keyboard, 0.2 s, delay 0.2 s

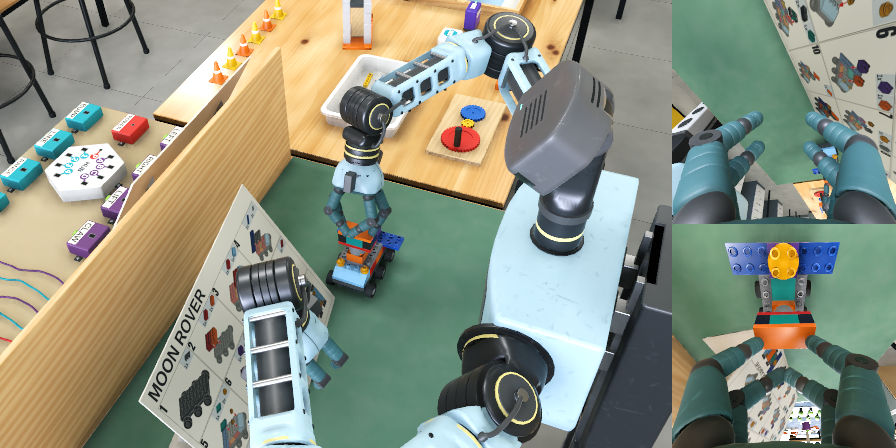R 5 926 916, -11 95 -30, 91 -2 -41, 42, tips 18 -28 130, 19 30 132, -19 5 125, -19 -6 125. L -60 879 605, 17 97 20, -75 -1 67, 43, tips 19 30 131, 19 -29 131, -19 -30 131, -19 30 131. Base. Camera 1973, -2 71 71, 100 3 0

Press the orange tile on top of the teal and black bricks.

R> r4 w1 i1 j1 x15
